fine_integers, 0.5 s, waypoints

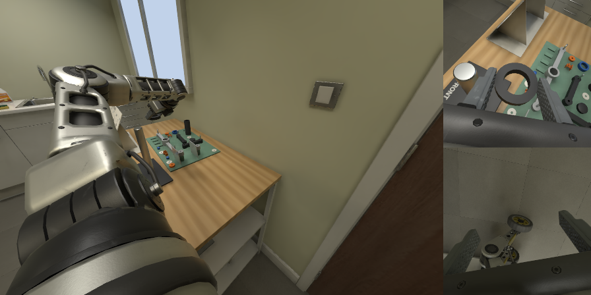R 100 -499 791, 0 0 -100, -87 -50 0, 110. L 220 800 1082, -34 74 -58, 91 42 0, 56. Base. Head 55 30. Camera 92 74 1293, 50 71 -50, 82 -57 0
10003,-49942,79113,27186,-15680,0,11000,21974,79985,108225,-12226,-19105,-6228,5607,0,0,0,9600,5225

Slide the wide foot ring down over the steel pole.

9994,-49957,79097,27189,-15682,-1,11000,14579,78272,107442,-12160,-19235,-6190,4612,4,-2,0,9598,5224
